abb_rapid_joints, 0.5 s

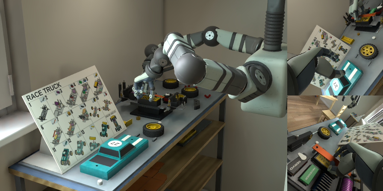R joints 106 0 17 42 -45 -61 -42, 576 -11 111, -14 -2 -99, -2 100 -2, 7, tips 14 24 91, 15 51 91, 5 38 53, -8 36 47. L joints 143 65 61 129 70 0 -38, 444 260 211, 0 0 -100, -98 18 0, 41, tips 12 -13 104, 20 -66 105, 5 -66 105, -9 -33 55. Torso joints 676. Base. Camera -308 1563 772, 47 -81 -35, -87 -50 -1
T_ROB_R: MoveAbsJ [105.8,-0.2,17.2,42.4,-44.9,-60.9,-42.4], vmax, fine, tool0;
T_ROB_R: g_MoveTo 7.1;
T_ROB_R: Set_thumb [13.5,24.5,91.1];
T_ROB_R: Set_index [15.1,50.6,91.3];
T_ROB_R: Set_middle [5.4,37.7,52.6];
T_ROB_R: Set_ring [-8.3,36.5,47.1];
T_ROB_L: MoveAbsJ [143.5,65.4,61.3,128.5,70.0,-0.1,-37.7], vmax, fine, tool0;
T_ROB_L: g_MoveTo 40.5;
T_ROB_L: Set_thumb [12.3,-12.8,104.5];
T_ROB_L: Set_index [20.2,-65.6,105.5];
T_ROB_L: Set_middle [5.0,-66.2,105.2];
T_ROB_L: Set_ring [-8.7,-33.4,55.2];
Set_torso [675.5];
Set_base [0.0,0.0,0.0];

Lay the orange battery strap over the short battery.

T_ROB_R: MoveAbsJ [103.9,-1.5,19.3,38.7,-40.2,-65.6,-39.5], vmax, fine, tool0;
T_ROB_R: g_MoveTo 0.0;
T_ROB_R: Set_thumb [14.6,30.9,88.5];
T_ROB_R: Set_index [15.5,45.7,89.4];
T_ROB_R: Set_middle [5.4,37.7,52.5];
T_ROB_R: Set_ring [-8.3,36.1,47.1];
T_ROB_L: g_MoveTo 40.7;
T_ROB_L: Set_thumb [12.1,-12.9,104.5];
T_ROB_L: Set_ring [-8.8,-34.2,54.6];
